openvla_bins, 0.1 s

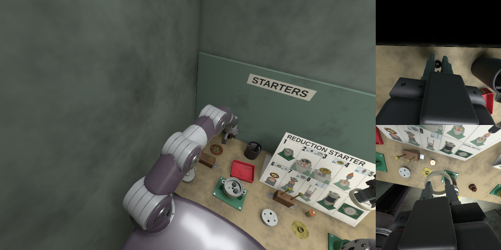R 592 245 508, 1 65 76, 100 6 -6, 33. L 264 66 966, 23 39 89, 78 47 -41, 19. Base. Camera 827, 0 -66 -75

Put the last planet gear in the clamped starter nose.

128 124 123 128 128 128 197 128 124 122 128 128 128 0 128 128 128
